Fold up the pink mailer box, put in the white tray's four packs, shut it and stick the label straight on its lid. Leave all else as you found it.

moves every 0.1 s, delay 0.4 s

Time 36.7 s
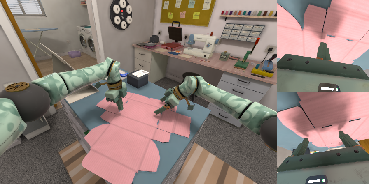C534 R535608372444579526458500409101e601564295 L487606361513599494542500591000e447546305 E500535

L501509506
hold
hold
R501509503
R501510503
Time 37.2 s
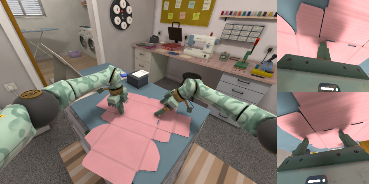C534 R535610373443578526458500409101e601565295 L487611362513599495542500591000e449550306 E500535

R501511503
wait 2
R501511500499499498500 L502508500499499500500
R501511496499497498500 L502508493499497500500
R501511489500495499500 L503508481499495500500
R500511482500493499500 L504508471499493500500
R500511476499490498500 L506508461498491500500
R499511472499488498500 L507507453498490500500
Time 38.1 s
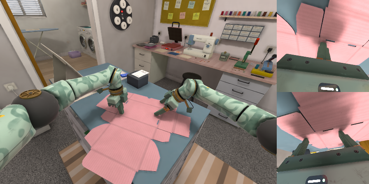C534 R535610372443578526459500409101e601565295 L487611361513599495541499591000e445549305 E500535

R498511469500487498500 L507507449498489499500
R498511467500487498500 L508507447498488499500
R497511467500487498500 L508507447497488500500
R497511469500488499500 L508507451497489500500
R498511472500490499500 L508507457498490500500
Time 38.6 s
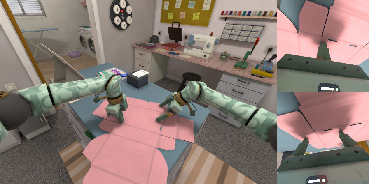C534 R534610360439578517473500404101e609566290 L488611342513599498526498597000e426550302 E500535

R498511476500491498500 L507507464498492499500
R498511483500493498500 L506507475498494499500
R499510490500496499500 L504507485
R499510495500498499500 L503507492498499500500
hold
